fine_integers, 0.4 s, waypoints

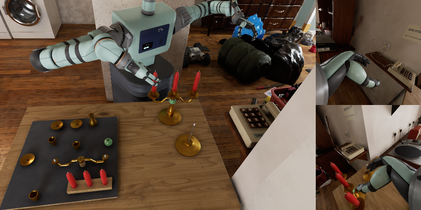R 394 -230 321, -4 78 -63, 99 -6 -13, 54, tips 13 7 105, 18 73 106, 3 75 105. L 409 349 346, 55 -69 -47, -78 -62 0, 54, tips 13 -7 105, 18 -73 106, 3 -75 105. Base. Camera 884 -623 790, -53 47 -71, 61 79 7
39420,-22995,32099,-17633,-15569,-7058,5385,1273,738,10468,1769,7292,10561,346,7475,10533,40878,34871,34565,21298,-10309,12811,5382,1282,-743,10470,1770,-7292,10561,348,-7480,10531,0,0,0

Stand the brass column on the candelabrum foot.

33834,-33943,22905,-19102,-15024,-7847,5057,1291,718,10458,1768,7110,10559,348,7191,10535,47483,26949,27274,17274,-13576,10995,5016,1287,-686,10467,1768,-7180,10457,350,-7124,10534,-7,4,0
